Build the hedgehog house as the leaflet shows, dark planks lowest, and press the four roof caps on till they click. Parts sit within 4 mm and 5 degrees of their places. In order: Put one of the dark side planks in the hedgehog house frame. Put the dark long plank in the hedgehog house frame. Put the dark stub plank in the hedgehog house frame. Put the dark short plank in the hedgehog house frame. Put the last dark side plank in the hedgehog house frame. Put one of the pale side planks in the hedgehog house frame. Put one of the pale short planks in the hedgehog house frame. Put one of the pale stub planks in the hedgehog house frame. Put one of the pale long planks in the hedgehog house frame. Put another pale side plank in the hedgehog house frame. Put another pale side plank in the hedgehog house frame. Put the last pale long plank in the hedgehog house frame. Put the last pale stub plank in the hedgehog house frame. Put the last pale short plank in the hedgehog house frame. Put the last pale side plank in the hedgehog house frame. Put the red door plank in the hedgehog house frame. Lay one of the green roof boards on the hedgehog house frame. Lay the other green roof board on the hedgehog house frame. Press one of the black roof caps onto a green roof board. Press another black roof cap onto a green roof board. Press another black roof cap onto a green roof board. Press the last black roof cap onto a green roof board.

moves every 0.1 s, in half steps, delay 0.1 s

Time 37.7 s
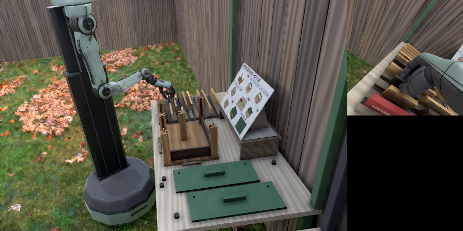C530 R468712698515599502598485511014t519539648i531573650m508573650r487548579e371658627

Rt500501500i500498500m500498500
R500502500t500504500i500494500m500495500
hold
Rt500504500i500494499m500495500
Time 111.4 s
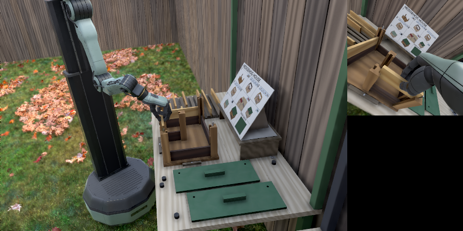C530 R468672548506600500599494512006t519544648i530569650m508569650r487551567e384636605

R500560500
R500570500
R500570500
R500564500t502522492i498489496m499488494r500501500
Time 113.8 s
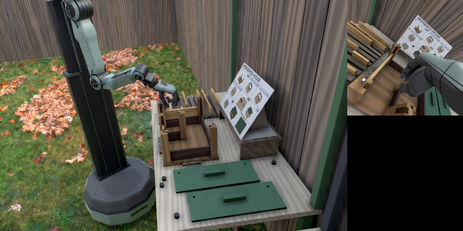C530 R479674592506600500599494512014t519540648i530572650m509573650r487549579e373639622

R525534596
R523538596
R523544594
R524548592500502498500
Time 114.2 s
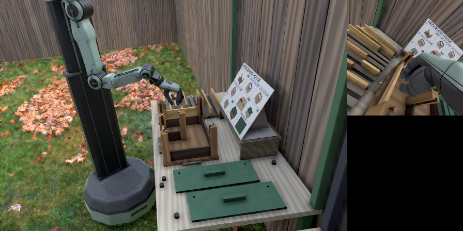C530 R484681611506600500599494512014t519540648i530572650m509573650r487549579e370639624

R522552590
R522556586502500498500
R522560586
R521562582
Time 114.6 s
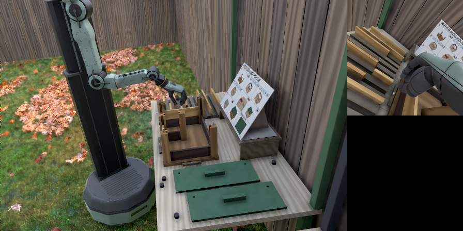C530 R490694634506600500599494511014t519540648i530572650m509573650r487549579e371639625

R518564573
R513562552
R508556529
R504546513
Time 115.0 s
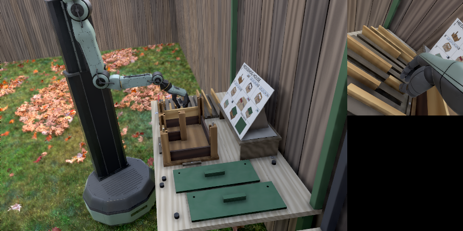C530 R493706646506600501599493511014t519540648i530572650m509573650r487549580e375639625

R502532502
R500516500
R500504500
hold
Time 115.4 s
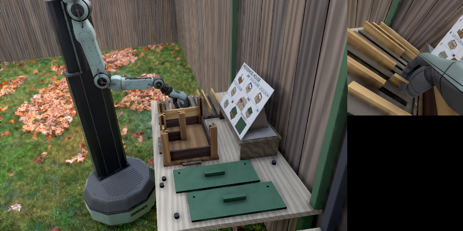C530 R493712647507600501599493511014t519540648i530572650m509573650r487549580e376639626

hold
R499500504
R499500508
R499500506
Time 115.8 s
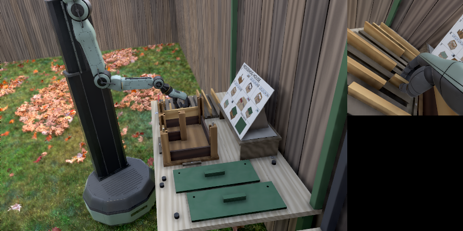C530 R493712647507600501599493511014t519540648i530572650m509573650r487549580e376639626

hold
hold
R500500500t500501500i500498500m500497499
R500502500t500504500i500495500m500494499
Ri500495500m500494500
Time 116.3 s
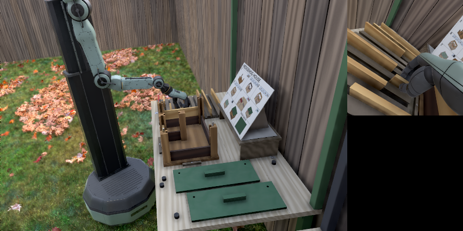C530 R493712648507600501599493511012t519540648i530571650m509572650r487549579e377639626

Rt500499500i500495500m500498500
Rt501505499i500497499m499498499
R500498500t502517494i499493497m499493496r500500497
R500486500t503529489i498489495m499489494
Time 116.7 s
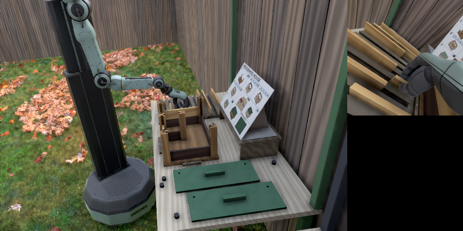C530 R493712648507600501599493511008t519541648i531568650m508568650r487549579e377639626

R500468500500502500500t504530488i497487494m499487493r500500496
R499454496i497486494r500500497
R499442490500506500500r500500497
R497426477498514500500r500500497
